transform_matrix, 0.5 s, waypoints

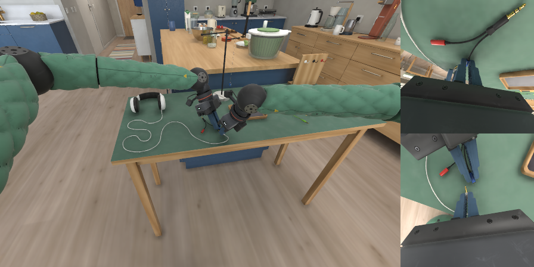R 686 -110 26, 36 29 -88, 64 -77 1, 5. L 737 -91 17, -32 -39 -86, 78 -63 0, 8. Camera 148 -4 453, 78 -2 -63, -3 -100 0
right matrix: 0.679 0.638 0.362 0.686 0.567 -0.770 0.294 -0.110 0.467 0.005 -0.884 0.026; gripper: 0.005
left matrix: 0.544 0.776 -0.319 0.737 0.670 -0.630 -0.392 -0.091 -0.505 -0.001 -0.863 0.017; gripper: 0.008

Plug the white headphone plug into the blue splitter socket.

right matrix: 0.557 0.776 0.295 0.705 0.687 -0.630 0.362 -0.132 0.467 0.001 -0.884 0.020; gripper: 0.000
left matrix: 0.534 0.785 -0.316 0.737 0.681 -0.620 -0.390 -0.091 -0.502 -0.007 -0.865 0.017; gripper: 0.000
